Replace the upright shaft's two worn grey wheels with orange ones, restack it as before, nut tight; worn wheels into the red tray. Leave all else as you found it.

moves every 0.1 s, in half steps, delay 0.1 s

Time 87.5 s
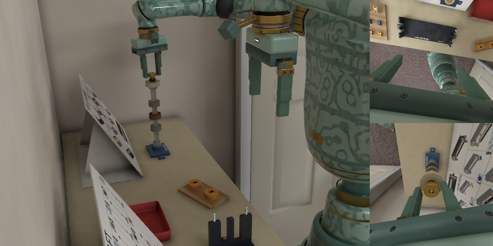C522 R466595599500600500406500466039e532543629 L533566433499600500477499597110e591529393

R502498499500604500500
R502498501500566500500
R502500501500526500500
hold
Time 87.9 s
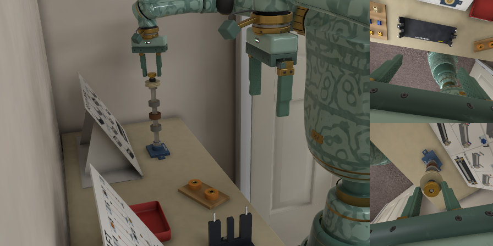C522 R467595599500600500401501516039e533540629 L533566433499600500477499597110e591529393

R500498500
R500498500500498500486
hold
hold
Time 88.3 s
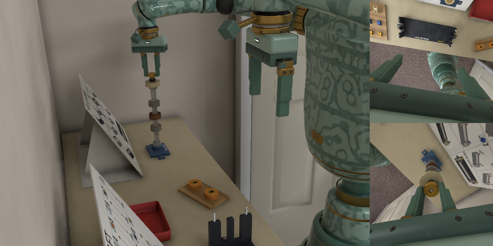C522 R466594599501600500401501516029e533540629 L533565433499600500477499597110e591529393

hold
R502500499500492500494
R502500499500456500500
R502500499500414500500
R502500499500394500500
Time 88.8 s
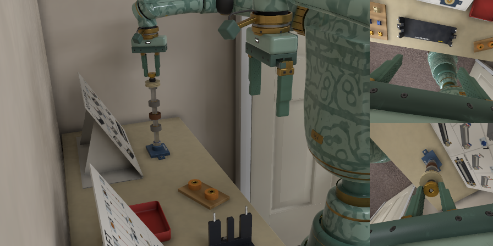C522 R466594599500600500401500485029e532541629 L533565434499600500477499597110e591529393

R502500499498388499500
R502500499498388499500
R502500499499388498500
R502500499499390498500
